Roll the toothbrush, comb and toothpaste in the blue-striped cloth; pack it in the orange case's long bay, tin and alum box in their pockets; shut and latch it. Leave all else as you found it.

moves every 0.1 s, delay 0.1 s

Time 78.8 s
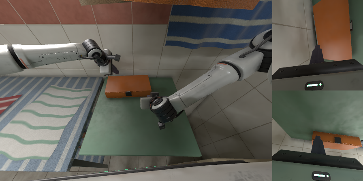C549 R519611335496569572400500495000e583524304 L468598379519583553504553415000e404528291 E496549

R501500500500501500540 L499499499500500500540
R507497499498500500540 L492498494500500500540
R514493497495500500540 L482497487500500500540
R523489495493500499540 L471494479500500500540
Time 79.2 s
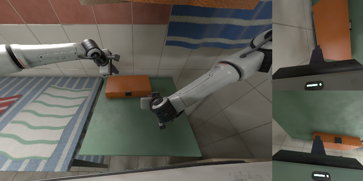C549 R521611335496570571400500495002e585523304 L467597378519583553504553415008e402528290 E496549

R529485494491500499540 L463493472500500500540
R534484493489500499538 L460493470500500500532
R535483492488500499500e547489466 L460493470
R533484492489500499500e544499466 L461493470
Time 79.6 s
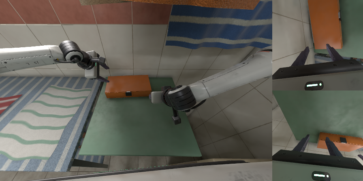C549 R531606333497578563400500495073e601515294 L454595369519583553505553416079e387526279 E496549

R529486493491500499500e538504469 L463493472
R522489495493500499500e525504477 L471496478
R516493497495500499500 L480497485
R508497499497500500500 L490499493
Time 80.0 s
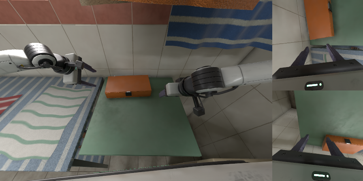C549 R545599329497587549400500494080e617516280 L436591355519582554505554416080e374526263 E496549

R503499500499500500500 L497500498
hold
hold
hold
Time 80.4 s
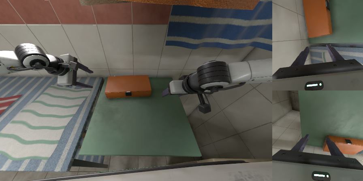C549 R548598329497588547400500494080e619516278 L434591353519583553504553416080e372527260 E496549

hold
hold
hold
hold
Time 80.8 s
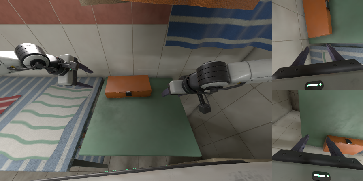C549 R548598329497588547400500494080e619516278 L434591353519583553504553415080e373527261 E496549

hold
hold
hold
hold
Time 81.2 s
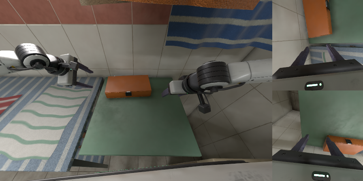C549 R548598329497588547400500494080e619516278 L434591353519583553504553415080e373527261 E496549

done
